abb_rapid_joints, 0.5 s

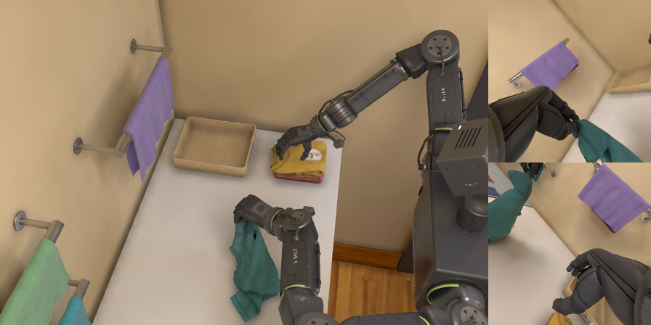R joints -3 122 -14 130 59 -17 58, 454 -321 1001, 17 5 -98, 95 26 17, 51, tips 13 7 104, 17 71 106, 3 71 105, -10 71 102, -24 73 92. L joints 107 28 -105 116 32 -53 87, 541 -46 1066, 42 -23 -88, -76 44 -48, 0, tips 12 -29 105, 19 -41 105, 3 -40 106, -11 -38 102, -23 -40 92. Torso joints 695. Base. Camera 395 707 2121, 13 -65 -75, -98 -19 0
T_ROB_R: MoveAbsJ [-3.4,122.0,-14.0,129.9,58.8,-16.6,58.0], vmax, fine, tool0;
T_ROB_R: g_MoveTo 50.7;
T_ROB_R: Set_thumb [12.8,7.5,104.1];
T_ROB_R: Set_index [17.5,71.0,105.7];
T_ROB_R: Set_middle [3.5,70.7,105.1];
T_ROB_R: Set_ring [-10.5,70.8,102.4];
T_ROB_R: Set_little [-23.5,72.7,91.7];
T_ROB_L: MoveAbsJ [107.4,28.3,-105.1,116.3,32.2,-53.5,87.3], vmax, fine, tool0;
T_ROB_L: g_MoveTo 0.0;
T_ROB_L: Set_thumb [12.0,-29.4,104.6];
T_ROB_L: Set_index [18.6,-40.6,105.1];
T_ROB_L: Set_middle [2.9,-40.2,106.1];
T_ROB_L: Set_ring [-10.7,-38.3,102.3];
T_ROB_L: Set_little [-23.3,-40.0,91.9];
Set_torso [695.3];
Set_base [0.0,0.0,0.0];

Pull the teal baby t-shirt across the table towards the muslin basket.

T_ROB_R: MoveAbsJ [-3.3,122.7,-14.1,130.0,59.5,-16.1,57.9], vmax, fine, tool0;
T_ROB_R: g_MoveTo 51.2;
T_ROB_R: Set_thumb [12.7,7.6,104.1];
T_ROB_R: Set_index [17.5,70.9,105.7];
T_ROB_R: Set_middle [3.9,70.3,105.1];
T_ROB_R: Set_little [-23.3,73.1,91.3];
T_ROB_L: MoveAbsJ [100.6,16.3,-108.7,101.1,32.1,-41.2,82.4], vmax, fine, tool0;
T_ROB_L: Set_thumb [16.6,-62.5,87.0];
T_ROB_L: Set_index [14.3,-20.3,94.5];
T_ROB_L: Set_middle [4.4,-29.0,99.5];
T_ROB_L: Set_little [-23.1,-40.9,91.9];
Set_torso [693.0];
